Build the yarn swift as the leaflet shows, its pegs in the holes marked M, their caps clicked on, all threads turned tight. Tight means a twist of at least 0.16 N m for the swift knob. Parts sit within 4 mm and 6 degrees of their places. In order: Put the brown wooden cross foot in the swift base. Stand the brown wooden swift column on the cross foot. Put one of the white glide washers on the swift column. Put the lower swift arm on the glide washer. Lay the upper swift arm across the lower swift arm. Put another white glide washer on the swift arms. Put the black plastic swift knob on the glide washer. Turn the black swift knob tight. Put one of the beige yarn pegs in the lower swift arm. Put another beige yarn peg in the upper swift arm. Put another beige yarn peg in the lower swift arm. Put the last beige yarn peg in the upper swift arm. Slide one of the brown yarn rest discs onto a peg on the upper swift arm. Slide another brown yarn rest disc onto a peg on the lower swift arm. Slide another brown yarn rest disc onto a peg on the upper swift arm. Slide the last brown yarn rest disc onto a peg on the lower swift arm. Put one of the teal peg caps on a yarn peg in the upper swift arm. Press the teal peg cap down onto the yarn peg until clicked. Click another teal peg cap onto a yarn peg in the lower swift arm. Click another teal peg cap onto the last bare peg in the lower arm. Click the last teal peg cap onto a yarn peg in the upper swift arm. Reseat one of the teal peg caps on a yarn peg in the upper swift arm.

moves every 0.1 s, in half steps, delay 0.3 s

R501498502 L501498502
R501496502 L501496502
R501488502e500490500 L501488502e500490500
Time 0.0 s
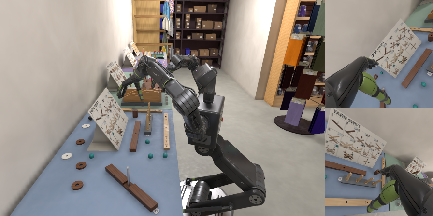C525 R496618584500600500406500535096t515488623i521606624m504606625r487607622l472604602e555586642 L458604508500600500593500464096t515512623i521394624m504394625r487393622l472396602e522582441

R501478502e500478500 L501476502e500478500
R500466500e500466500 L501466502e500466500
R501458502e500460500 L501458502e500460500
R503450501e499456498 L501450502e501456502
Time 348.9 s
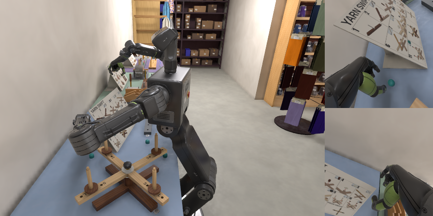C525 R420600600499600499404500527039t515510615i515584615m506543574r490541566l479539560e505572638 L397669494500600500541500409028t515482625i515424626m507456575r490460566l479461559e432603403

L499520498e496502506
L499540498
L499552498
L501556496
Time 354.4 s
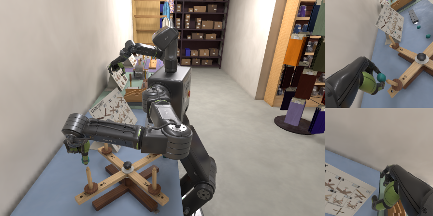C525 R421600600499600499404500527039t515510615i515584615m506543574r490541566l479539560e505572638 L426627406500600500550500413012t515472624i515434625m507455563r490457556l478458551e509586378

L508522497499500503500
L508524497
L504520499
L501520502
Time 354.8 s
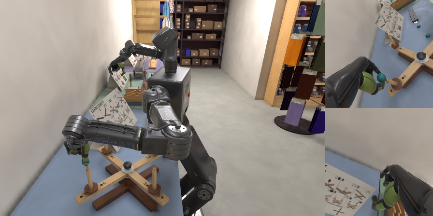C525 R421601600500600499404500527039t515510615i515584615m506543574r490541566l479539560e505573638 L427630405500600500550500413012t515472624i515434625m507455563r490457556l478458551e510588379

L501518502
L501516502
L501516502
hold
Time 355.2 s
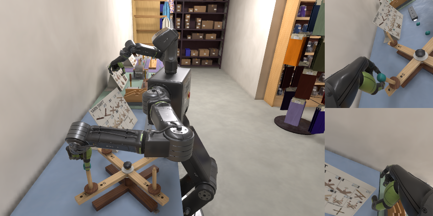C525 R421600600499600499404500527039t515510615i515584615m506543574r490541566l479539560e505573637 L427634405499600499550500413012t515472624i515434625m507455563r490457556l478458551e511588379

hold
hold
Lt500494499i500506499
Lt499500500i500501500
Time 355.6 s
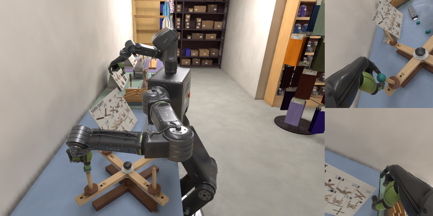C525 R421600600499600499404500527039t515510615i515584615m506543574r490541566l479539560e505573637 L427636405499600499550500413012t515472624i515434625m507455563r490457556l478458551e511588379

Lt500502500i500498500
Lt501502500i501498500
hold
Lt500501500i500499500
L500496500t500501500m500501502r500501502l500501501
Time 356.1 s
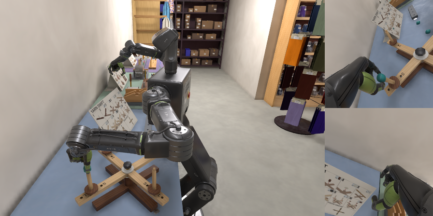C525 R421600600499600499404500527039t515510615i515584615m506543574r490541566l479539560e505573637 L427636405499600499550500413015t515474624i515432625m507455563r490457556l478458551e511588379

L500494500m500501506r500502504l500502504
L503488501t500501500r501503505l501503504
L503480501m499500506r500501506l501501505
L501476502m499500506
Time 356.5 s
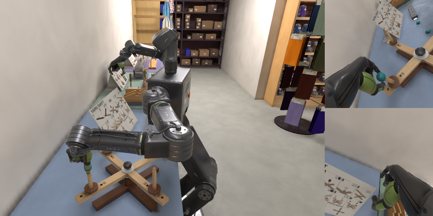C525 R421600600499600499404500527039t515510615i515584615m506543574r490541566l479539560e505573637 L427636405499600499550500413016t515475624i515431625m507456565r490458558l478459552e511588379

L501474502r500500504l500500503
L500480500m500500502
L500490500m500500502r500500502l500500502
hold
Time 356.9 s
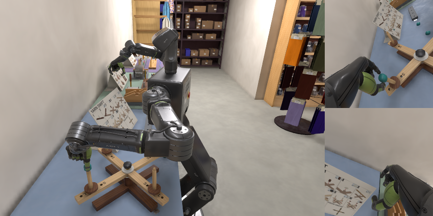C525 R421600600499600499404500527039t515510615i515584615m506543574r490541566l479539560e505573637 L427632405499600499550500413017t515475624i515431625m506457573r490459564l478461557e511588379

L503498501r500500501l501500501
hold
Lt500489500i500511500
L501496502t501490498i501510498m500500499r500500499l500500499
L501496504t500496500i500504500m500499500r500501500l500500501
L501496504t500497500i500503500l500500501
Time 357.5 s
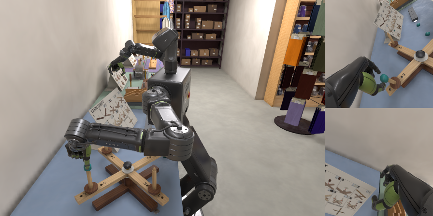C525 R421600600499600499404500527039t515510615i515584615m506543574r490541566l479539560e505573637 L427631405499600499550500413016t515475624i515431625m506457574r490459566l479461559e511588379

Lt500500501r500500501l500500501
L501496504t500497500
L501500504t501487496i502513496m500501499r500499499l500500499
L503506501t500499500i500501500m500501500r499500500
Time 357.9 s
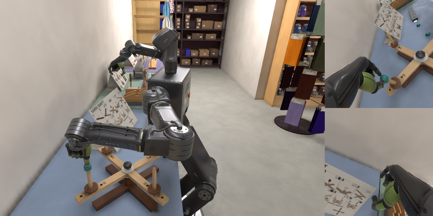C525 R421600600499600499404500527039t515510615i515584615m506543574r490541566l479539560e505573637 L427630406499600499550500413005t515467624i516439625m506456574r490460566l479461560e511588379

L502512499t501491497i502509497m500500498r500500498l501500498
L500516500t499505502i499495502m500500501r500500501l501500500
L497518499i499495501
L497520499t499505502i498493502m500500501r500500501l500500501
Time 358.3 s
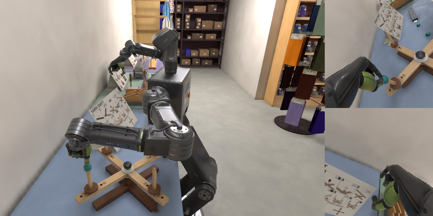C525 R421600600499600499404500527039t515510615i515584615m506543574r490541566l479539560e505573637 L427631406499600499550500413000t516461623i516446624m506457574r490460566l478461559e511588379

L500520500
L502520499t502504501i500499500
L502522499t503505502
L500522500t504506502
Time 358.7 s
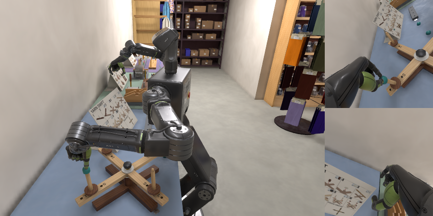C525 R421600600499600499404499527039t515510615i515584615m506543574r490541566l479539560e505573637 L427634405499600499550500414000t513462624i516441626m506456574r490460566l479461559e510588379

Lt505506502i500501500
L502522499t506506502
L502516499
L504506499t507506502
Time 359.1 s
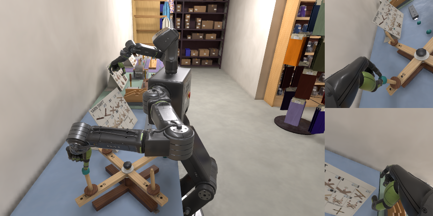C525 R421600600499600499404499527039t515510615i515584615m506543574r490541566l479539560e505573637 L427634406498600499550500414000t512463624i516441625m506456574r490460566l479461560e510588379

L504494499t508507502
L504486501
L503480503
L503480503502500499500t501502501
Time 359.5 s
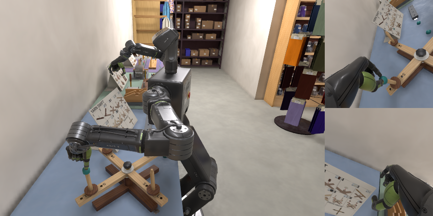C525 R421600600499600499404500527039t515510615i515584615m506543574r490541566l479539560e505573637 L427633405499600499550499413002t516466624i516442625m506456574r490460566l479461560e510588379

L503484503t499500500
Lt497497500
L501496502t496496499
Lt497496499
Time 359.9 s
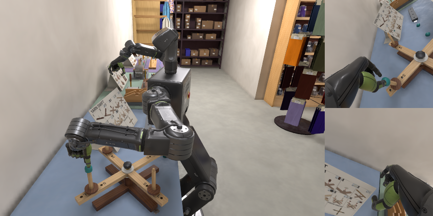C525 R421600600499600499404500527039t515510615i515584615m506543574r490541566l479539560e505573637 L427630406499600500550500413006t520470626i516442625m506456574r490460566l479461560e511587379

Lt498497499
hold
hold
hold
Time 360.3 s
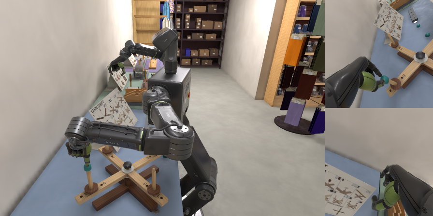C525 R421600600499600499404500527039t515510615i515584615m506543574r490541566l479539560e505573637 L427629406499600500550500413001t516465625i516442625m506456574r490460566l479461560e511587379

hold
hold
Lt500507500i499493500
Lt500515500i499485500
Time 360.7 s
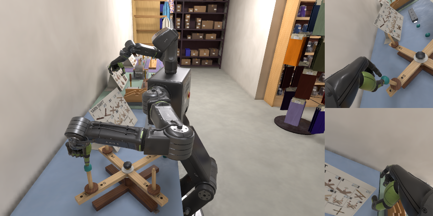C525 R421600600499600499404500527039t515510615i515584615m506543574r490541566l479539560e505573637 L427629406499600500550500413001t515465624i516442625m506456574r490460566l479461560e511587379

hold
hold
hold
hold
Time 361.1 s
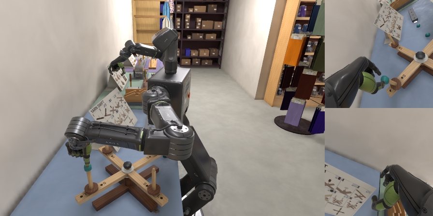C525 R421600600499600499404500527039t515510615i515584615m506543574r490541566l479539560e505573637 L427629406499600500550500413018t515476625i515430626m506456574r490460566l479461560e511587379

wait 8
L503500501
L502510499
L502520499
L504524499
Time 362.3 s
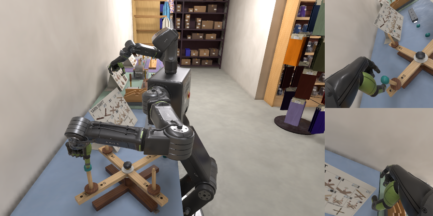C525 R421600600499600499404500527039t515510615i515584615m506543574r490541566l479539560e505573637 L427629406499600500550500413023t515480624i515427626m506456574r490460566l479461560e511587379

L504522499502500499500
L502512499
hold
L501498502
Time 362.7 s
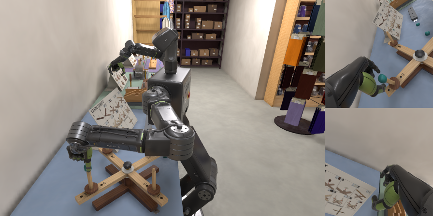C525 R421600600499600499404500527039t515510615i515584615m506543574r490541566l479539560e505573637 L428634405500600500550500413023t515480624i515427626m506456574r490460566l479461560e511587379

hold
Lt500494500i500506500
hold
Lt500494500i500506500
Lt500495500i500506500
Lt500496500i500506500
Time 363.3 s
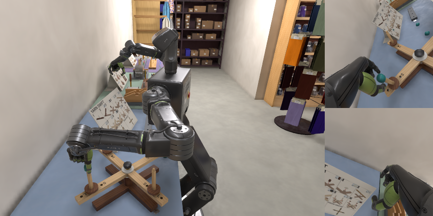C525 R421600600499600499404500527039t515510615i515584615m506543574r490541566l479539560e505573637 L428635405500600501550501413017t515476625i515431626m506456574r490460566l479461560e511588379

Lt500498499i500504499
Lt500493498i501507498m500500498r500500498l500500498
Lt501488496i502511496m500500497r500500497l501500497
Lm500500497
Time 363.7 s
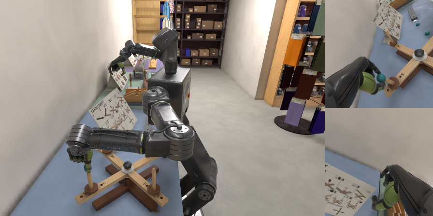C525 R421600600499600499404500527039t515510615i515584615m506543574r490541566l479539560e505573637 L428635405500600501550501413014t515474625i515434626m506456574r490460566l479461560e511588379

Lt501487497i501511497m500500497r500500497l501499497
Li501511497m500500497r500500497
Lm500500497l500500498
Li502512497m500500497r500500497l500500498
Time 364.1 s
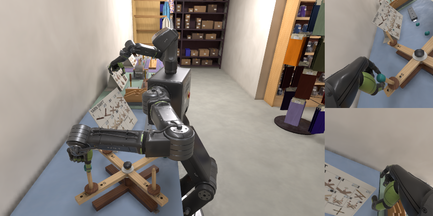C525 R421600600499600499404500527039t515510615i515584615m506543574r490541566l479539560e505573637 L428635405500600501550501413012t515473624i515435625m506456571r490460563l479461556e511588379

hold
L501494502m500500497r500499497l500499498
L501492502
L501490502m500500497r500499498l500499498
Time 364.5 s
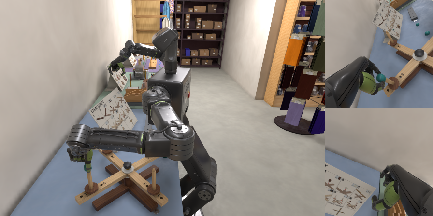C525 R421600600499600499404500527039t515510615i515584615m506543574r490541566l479539560e505573637 L428635405500600501550501413012t515472624i515435625m506456567r490460559l479460554e511588379

L502490499
hold
Lt502489497m500499499r499499499l500499499
L501498502
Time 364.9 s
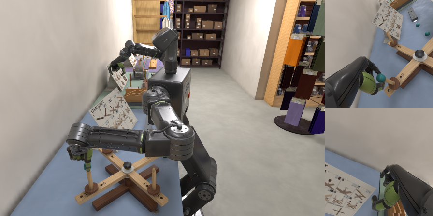C525 R421600600499600499404500527039t515510615i515584615m506543574r490541566l479539560e505573637 L428633405500600501550501413012t515472624i515435625m507456564r490459557l478459552e511587379

hold
Lr500498499
hold
L501490502e496506499
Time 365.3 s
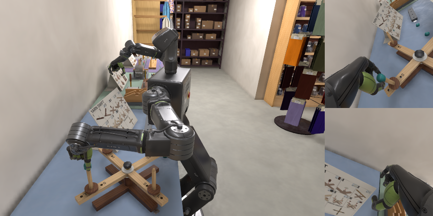C525 R421600600499600499404500527039t515510615i515584615m506543574r490541566l479539560e505573637 L428633405500600501550501413012t515472624i515435625m507455563r490458556l478458551e511587379

L501478502
L496474501
L491480503
L491488503
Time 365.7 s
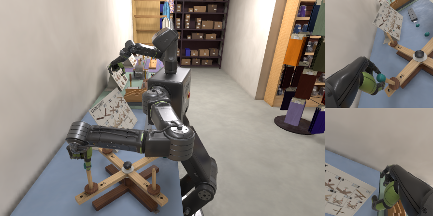C525 R421600600499600499404500527039t515510615i515584615m506543574r490541566l479539560e505573637 L428631405500600501550501413012t515472624i515435625m507455563r490457556l478458551e511588379

hold
L501498502
hold
hold
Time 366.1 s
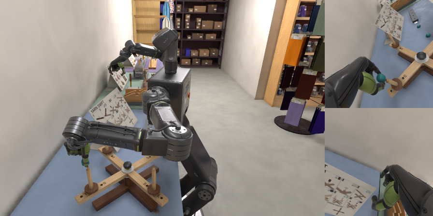C525 R421600600499600499404500527039t515510615i515584615m506543574r490541566l479539560e505573637 L426629406500600501550501413012t515472624i515435625m507455563r490457556l478458551e509588378

L504502501
L511510501
L511516501
L506516500
L502516499
L500516500
